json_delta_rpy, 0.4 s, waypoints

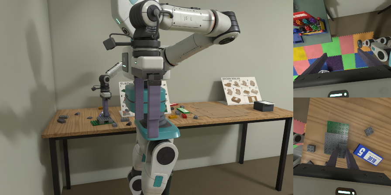R 233 -413 836, 0 0 -100, 20 -98 0, 31. L 185 597 1091, 0 0 -100, 0 -100 0, 128. Base. Camera 308 1077 1257, -25 -95 -20, -97 25 1

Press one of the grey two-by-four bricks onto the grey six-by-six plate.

{"right": {"position": {"x": 0.4, "y": -0.1, "z": -16.7}, "rotation": {"roll": 0.1, "pitch": 0.0, "yaw": 0.0}, "grip": 0.00}, "left": {"position": {"x": 0.4, "y": -0.5, "z": 0.2}}}
